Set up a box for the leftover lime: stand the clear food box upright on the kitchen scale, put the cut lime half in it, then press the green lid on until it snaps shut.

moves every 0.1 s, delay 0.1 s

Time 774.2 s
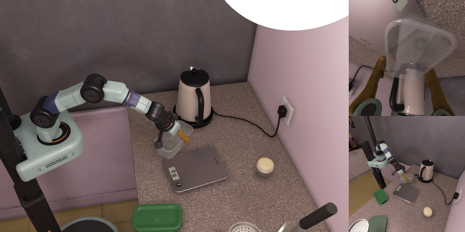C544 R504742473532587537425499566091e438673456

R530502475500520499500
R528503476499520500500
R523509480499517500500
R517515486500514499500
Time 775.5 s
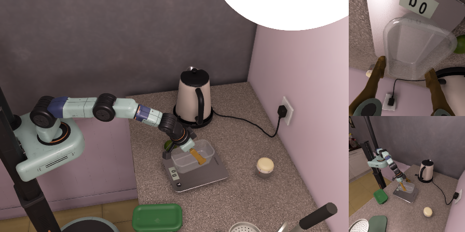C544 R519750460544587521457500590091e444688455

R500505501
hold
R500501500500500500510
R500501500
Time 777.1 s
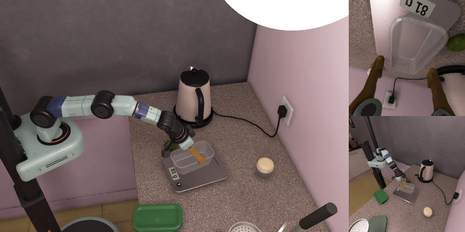C544 R518746460544587521457500590100e442683455

R495494504496494501500
R495498506494491502500
R493501507491488503500
R492502509490486503500
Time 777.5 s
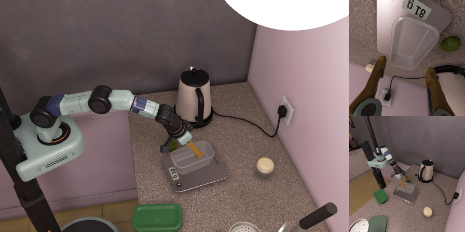C544 R515742461541589520450504586081e441680456

R491501510490484503500
R491501509489484503500
R491501509489485503500
R491501509489485504500
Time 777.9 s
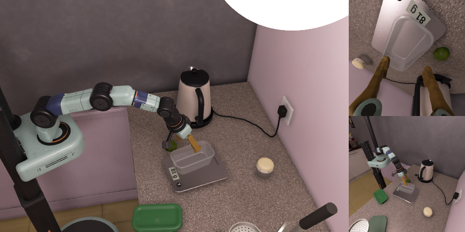C544 R511743465533593513430516570078e441679460

R491501509490485504500
R491502509490485503500
R491501510489485503500
R491501509489485503500
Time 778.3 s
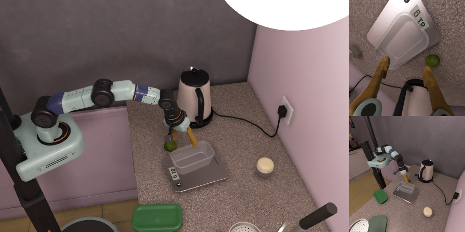C544 R508743469528596506417521552078e441679464

R491501509489485504500
R491501509490485504500
R491501509490484503500
R492501509489484503500
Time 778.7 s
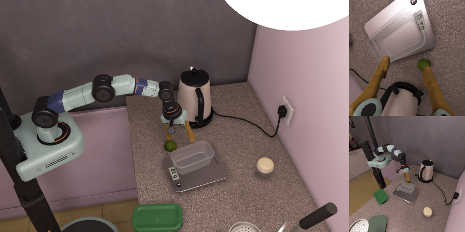C544 R504744473523597496407523529078e441679468

R492501509489485503500
R492501509489485503500
R491501509490485504500
R491502509490485504500
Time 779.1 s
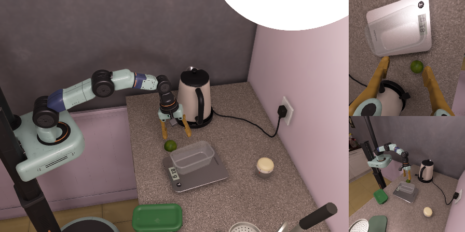C544 R500744477522596484402522501078e439678475

R492503508489485503500
R492503508489485503500
R492504509490485503500
R493505508490485503500
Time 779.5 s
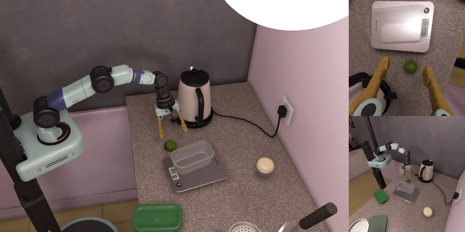C544 R497745480522594475404517479078e438677478

R493507508489485503500
R493511507490485503500
R495517504492488503500
R498521501494492502500
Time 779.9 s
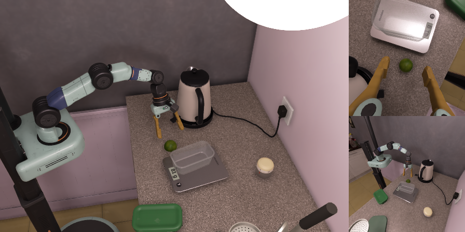C544 R494748483525591466410508456078e436678483

R500519500497495501500
R501514499
R501507499500500500500
hold
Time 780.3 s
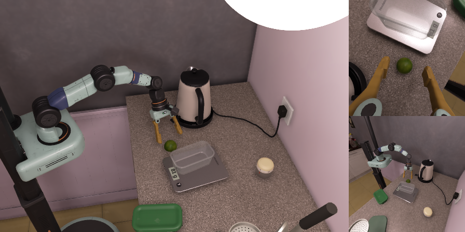C544 R494756483526589463414503449078e437682485

hold
R500504499
R501508499
R501513498
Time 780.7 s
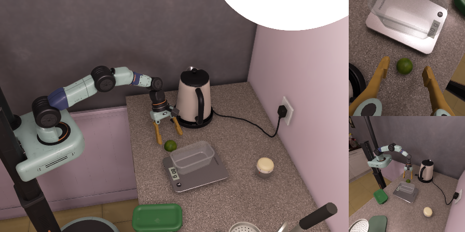C544 R494757483526589462414504449078e437683485

R502517498
R502518498
R502516498
R501512499
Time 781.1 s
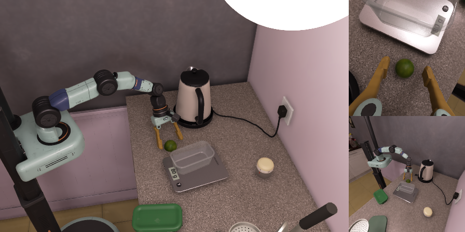C544 R495763482526589462414503449078e439687485

R500509499
R500505500
hold
hold
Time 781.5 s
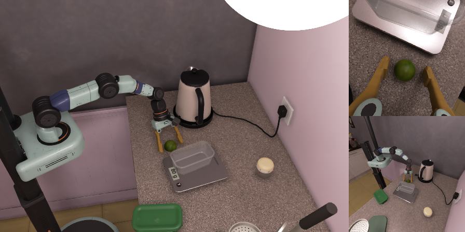C544 R495767482526589462414504449078e439690485

R500500500500500500467
hold
hold
hold
hold
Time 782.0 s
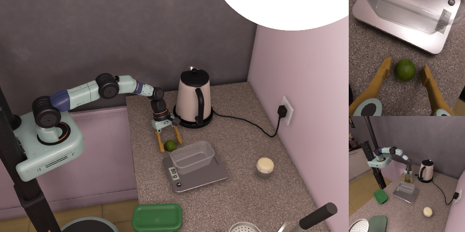C544 R495767482526589462414504449056e439690485

hold
hold
hold
R500495500
R500489500
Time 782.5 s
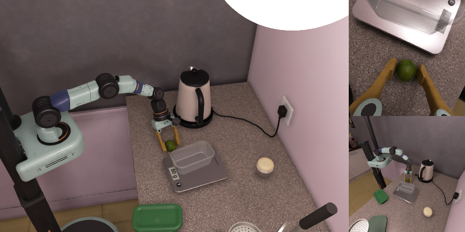C544 R495767482526589462414504449047e439690485

R500480500
R500472499
R502462497501499499500
R504456492501498499500
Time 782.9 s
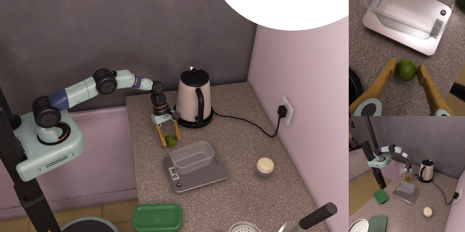C544 R495755482527589463414504448047e438682484

R512461481501498498500
R519472470501498498500
R525485461501498497500
R527496459501498497500
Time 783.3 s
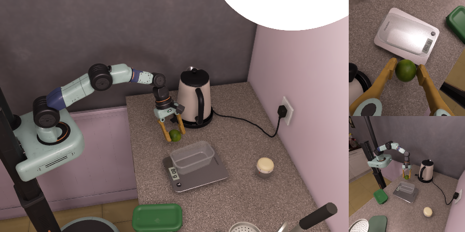C544 R501743473530589466416508446047e437676479

R524501464501498497500
R519501471501498497500
R513501480
R508501488500499499500
